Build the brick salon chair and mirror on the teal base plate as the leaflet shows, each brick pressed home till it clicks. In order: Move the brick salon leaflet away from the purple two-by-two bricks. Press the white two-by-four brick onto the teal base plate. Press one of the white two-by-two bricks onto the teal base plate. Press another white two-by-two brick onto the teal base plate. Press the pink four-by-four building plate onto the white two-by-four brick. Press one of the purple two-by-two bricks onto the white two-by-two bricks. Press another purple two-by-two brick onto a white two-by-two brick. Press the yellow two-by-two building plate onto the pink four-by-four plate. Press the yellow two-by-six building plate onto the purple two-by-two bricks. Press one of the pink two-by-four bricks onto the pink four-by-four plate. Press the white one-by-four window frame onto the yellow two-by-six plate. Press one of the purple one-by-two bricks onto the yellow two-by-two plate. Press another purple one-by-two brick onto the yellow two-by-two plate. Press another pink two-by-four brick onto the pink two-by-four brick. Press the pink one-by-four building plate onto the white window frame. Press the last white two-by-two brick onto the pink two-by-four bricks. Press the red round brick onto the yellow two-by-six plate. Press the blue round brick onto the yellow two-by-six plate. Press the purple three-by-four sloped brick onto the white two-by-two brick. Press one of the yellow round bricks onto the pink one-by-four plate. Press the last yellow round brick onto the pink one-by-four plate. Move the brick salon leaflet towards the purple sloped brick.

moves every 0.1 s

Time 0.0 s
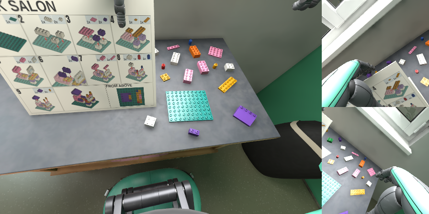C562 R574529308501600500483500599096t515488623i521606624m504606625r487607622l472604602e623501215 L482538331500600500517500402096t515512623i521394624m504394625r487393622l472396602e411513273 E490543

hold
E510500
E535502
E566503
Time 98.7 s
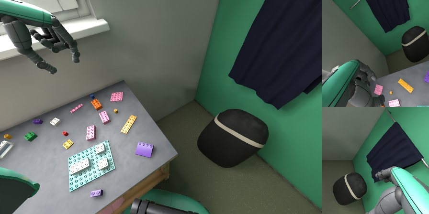C552 R600537287500600499521501598096t515488623i521606624m504606625r487607622l472604602e620515186 L442542317500600500433499425024t515480624i515426625m506457574r490460566l479461559e395485223 E512540

hold
hold
L501499499
L503498501501501499500
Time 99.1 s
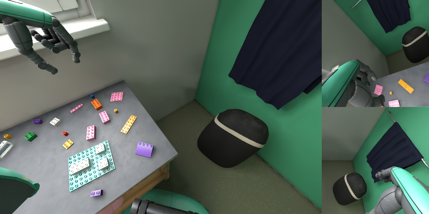C552 R600537287500600499521501598096t515488623i521606624m504606625r487607622l472604602e620515186 L442542317500600500434500425024t515480624i515426625m506457574r490460566l479461559e395485223 E512540

L507494504504503496500e498502500
L514488508508505492500e497504499
L520480512513506487500e494507499
L524471517518506483500e491510500
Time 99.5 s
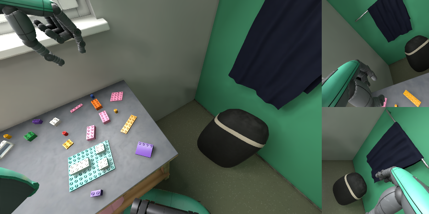C552 R600536287500600499521501598096t515488623i521606624m504606625r487607622l472604602e620515186 L447538320509599508430512429024t515480624i515426625m506457574r490460566l479461559e393486223 E512540

L523462521522504481500e490511500
L519456524525501480500e489514501
L511451526526496481500e488516501
L500451527525491482500e487517502
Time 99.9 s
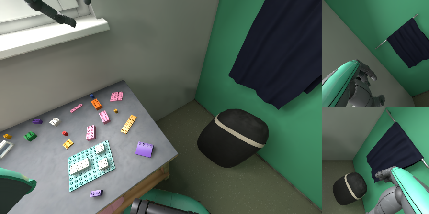C552 R600536287500600499520501598096t515488623i521606624m504606625r487607622l472604602e620515186 L458517332538582543439557445024t515480624i515426625m506457574r490460566l479461559e389491223 E512540

L490455527522487484500e487517503
L482464525517483488500e488516504
L477475522512482491500
L476484518507483493500e490515504
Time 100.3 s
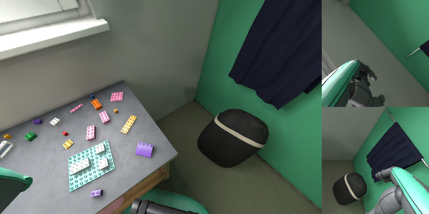C552 R600537287500600499520501598096t515488623i521606624m504606625r487607622l472604602e620515186 L452502342539562568461578452024t515480624i515426625m506457574r490460566l479461559e384498225 E512540

L478493514502485496500e493512504
L482499509499488498500e494510503
L487501506499492499500e496508503
L493501503499495500500e497504502
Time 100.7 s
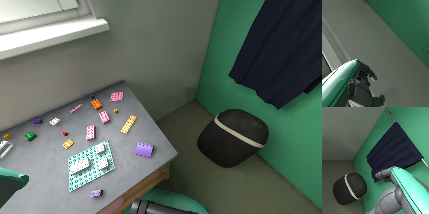C552 R600536287500600499521501598096t515488623i521606624m504606625r487607622l472604602e620515186 L442499348528558577476582447024t515480624i515426625m506457574r490460566l479461559e382502226 E512540

L497501501e499502501
hold
hold
hold
hold
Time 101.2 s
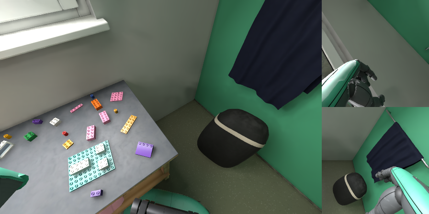C552 R600536287500600499521501598096t515488623i521606624m504606625r487607622l472604602e620515186 L442500348526558577477581446024t515480624i515426625m506457574r490460566l479461559e381502226 E512540

L497501501500498500500
L493503502498496500500e498503501
L489507503495493500500e497505502
L485512503492491501500e496508504
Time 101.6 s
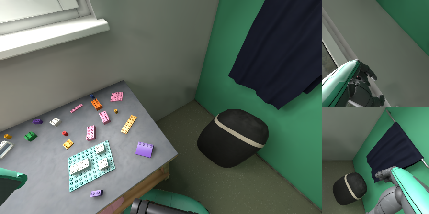C552 R600537287500600499521501598096t515488623i521606624m504606625r487607622l472604602e620515186 L438502350520562576482578441024t515480624i515426625m506457574r490460566l479461559e381504227 E512540

L484520501489491503500e495511505
L486528496484492505500e494512506
L491536489479495507500e494512508
L498541481475501509500e494513509
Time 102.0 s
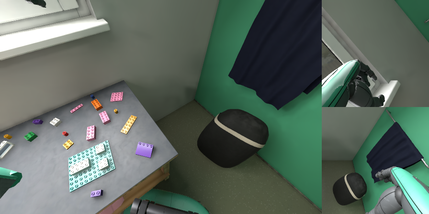C552 R600537287500600499521501598096t515488623i521606624m504606625r487607622l472604602e620516186 L432517346508581558482559421024t515480624i515426625m506457574r490460566l479461559e378509229 E512540

L506543473472508510500e495513510
L512540465472514510500e496513510
L516534460474519510500e496512510
L517526458477522508500e496511511
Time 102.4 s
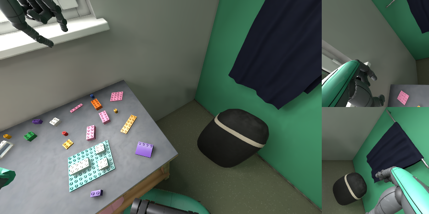C552 R600536287500600499521501598096t515488623i521606624m504606625r487607622l472604602e620515186 L437534329503598521457521412024t515480624i515426625m506457574r490460566l479461559e376514232 E512540

L516519460480522506500
L513512466485520504500
L509507476490515502500
L504503487494509501500
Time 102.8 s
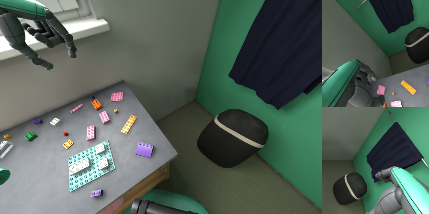C552 R600537287500600499521501598096t515488623i521606624m504606625r487607622l472604602e620515186 L442539315500600502434502425024t515480624i515426625m506457574r490460566l479461559e375518236 E512540

hold
hold
hold
Lt500501501i500498501
Lt499508502i499490502
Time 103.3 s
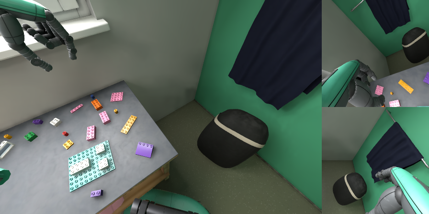C552 R600537287500600499521501598096t515488623i521606624m504606625r487607622l472604602e620515186 L442539315500600501433501426025t515481625i515424626m506457574r490460566l479461559e375518236 E512540

Lt500520502i500479501
Lt500527499i500475498
Lt500523496i501479496
Lt500513497
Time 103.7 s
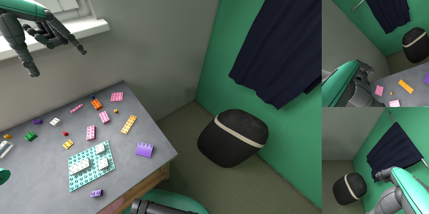C552 R600537287500600499521501598096t515488623i521606624m504606625r487607622l472604602e620515186 L442539315500600501433501425067t515509624i515397624m506457574r490460566l479461559e375518236 E512540

hold
Li500499500
hold
B498501500
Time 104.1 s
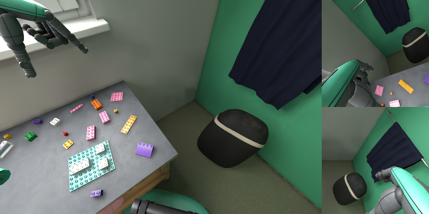C552 R600537287500600499521501598096t515488623i521606624m504606625r487607622l472604602e620515186 L442539315500600501433501425072t515512623i515394624m506457574r490460566l479461559e375518236 E512540

B491505500
B481511500
L498499496 B470517499
B462521499
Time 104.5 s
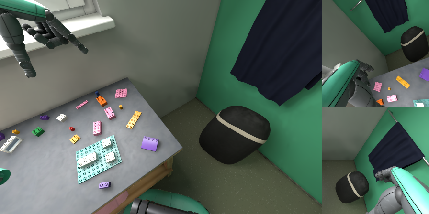C552 R600537287500600499520501598096t515488623i521606624m504606625r487607622l472604602e621515188 L442539315500600500433500425072t515512623i515394624m506457574r490460566l479461559e376518238 E512540

B456524499
B453526499
B452526499
B455525499
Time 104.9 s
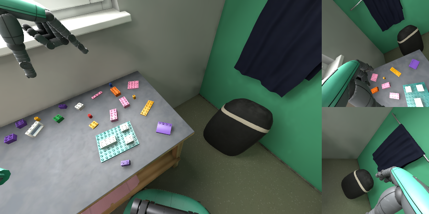C552 R600537287500600499521501598096t515488623i521606624m504606625r487607622l472604602e620515186 L443539315500600501433501425072t515512623i515394624m506457574r490460566l479461559e375518236 E512540

B460522499
B467518499
B476513500
B487508500
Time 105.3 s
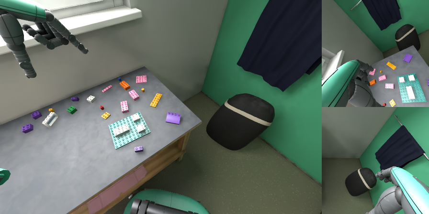C552 R600536287501600500521500598096t515488623i521606624m504606625r487607622l472604602e621516188 L443539315501600501433501425072t515512623i515394624m506457574r490460566l479461559e376518238 E512540

hold
hold
hold
hold
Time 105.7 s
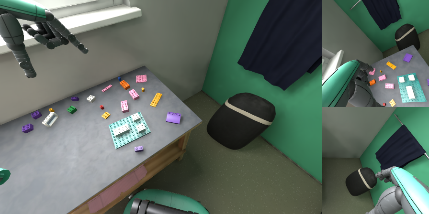C552 R600537287500600499521501598096t515488623i521606624m504606625r487607622l472604602e619515186 L443539315500600500433500425072t515512623i515394624m506457574r490460566l479461559e374518236 E512540

hold
hold
hold
hold
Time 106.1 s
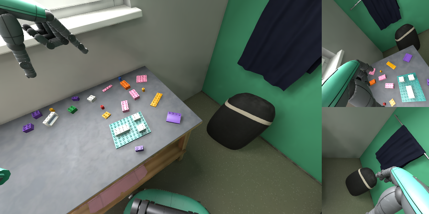C552 R600537287500600499521501598096t515488623i521606624m504606625r487607622l472604602e620515186 L443539315500600501433501425072t515512623i515394624m506457574r490460566l479461559e375518236 E512540

hold
hold
L502507509500498500500t500491501i500504501
L505516520500495500500t500485502i500510502
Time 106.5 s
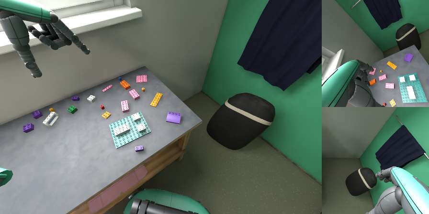C552 R600537287500600499521501598096t515488623i521606624m504606625r487607622l472604602e620515187 L443541318500600501435501424065t515507624i515397625m506457574r490460566l479461559e375519238 E512540

L508525531500493500500t500485499i500511501
L510530538500491500500t500489494i500513497
L511534542500489500500t500490487i500511491
L512535544501488500500t500497494i500507492
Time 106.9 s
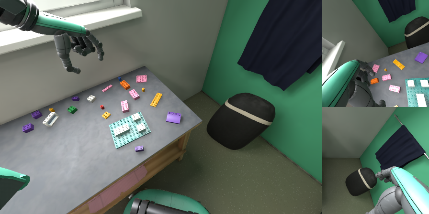C552 R600537287500600499521501598096t515488623i521606624m504606625r487607622l472604602e620515186 L447555334500600499446500416039t515490616i515415620m506457574r490460566l479461559e376529255 E512540

L512534544501488500500t500497494i500504492
L512534544501488501500t500497497i500502499
L512535544501488501500t500493496i500505500m500500499r500500498l500500499e524534535
L512535544501488501500t500500498i500501497m500500501r500501500l500500501e525528530
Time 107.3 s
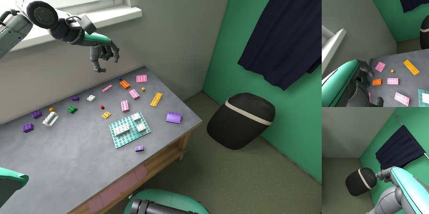C552 R600537287500600499521501598096t515488623i521606624m504606625r487607622l472604602e620515186 L452570353500600499462499407032t515485612i515419616m506457574r490460565l479461559e385549273 E512540

L512534544502488501500r500500501l500500501
L512535544502488500500m500500501r500500501l500500501
L511535544501488500500
L511535544501488501500
